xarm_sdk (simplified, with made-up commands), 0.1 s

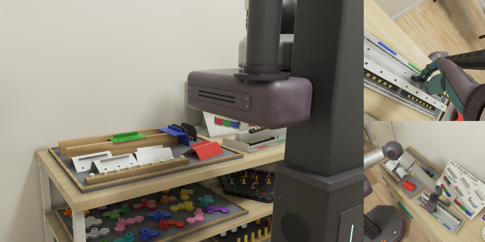R 416 -430 83, 41 9 -91, -90 -12 -42, 9, tips 15 35 124, 24 58 125, 7 59 125, -10 43 56, -22 42 51. Base. Camera -451 558 369, 82 -53 -22, -54 -84 1
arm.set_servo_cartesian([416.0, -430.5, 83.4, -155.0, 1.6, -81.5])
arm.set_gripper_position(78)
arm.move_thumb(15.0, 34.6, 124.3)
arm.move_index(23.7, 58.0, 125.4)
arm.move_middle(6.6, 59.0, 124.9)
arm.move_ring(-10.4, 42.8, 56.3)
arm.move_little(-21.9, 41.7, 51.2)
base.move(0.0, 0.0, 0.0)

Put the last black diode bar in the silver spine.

arm.set_servo_cartesian([416.1, -430.8, 83.3, -155.0, 1.7, -81.5])
arm.set_gripper_position(0)
arm.move_thumb(18.0, 52.0, 118.3)
arm.move_index(21.7, 47.9, 122.1)
arm.move_middle(5.9, 50.9, 120.9)
arm.move_ring(-10.7, 42.4, 55.8)
arm.move_little(-21.2, 40.8, 52.0)
base.move(0.0, -57.4, 0.0)
